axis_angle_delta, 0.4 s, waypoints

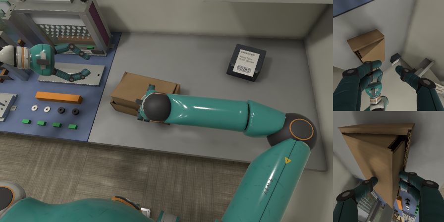R 492 37 885, 40 40 -82, -91 7 -41, 45, tips 0 -32 146, 12 29 146, -12 30 147. L 530 234 1010, 44 -68 -58, 76 -6 65, 30, tips 0 24 146, 12 -23 146, -12 -23 147. Base. Camera 207 -162 1505, 39 17 -90, 24 -97 -8

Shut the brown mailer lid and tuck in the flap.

right position: -0.6 0.1 -0.7; rotation: 0.07 1.00 0.00 17.3; gripper: 3.8; thumb: 0.0 0.4 -0.1; index: 0.0 -0.5 0.0; middle: 0.0 0.0 0.0
left position: 0.0 0.0 0.0; gripper: 3.0; thumb: 0.0 0.0 0.0; index: 0.0 0.1 0.0; middle: 0.0 0.0 0.0
base: 0.0 0.0 0.0
